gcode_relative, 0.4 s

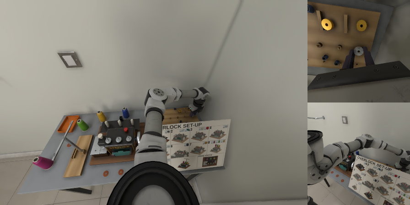R 766 -318 36, 1 0 -100, 45 -89 0, 28. Base. Camera 251 -1 715, 69 -1 -72, -1 -100 0

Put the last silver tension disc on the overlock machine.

G91 G1 X-27.9 Y53.2 Z42.5 A0.0 B0.3 C0.0 S0.6
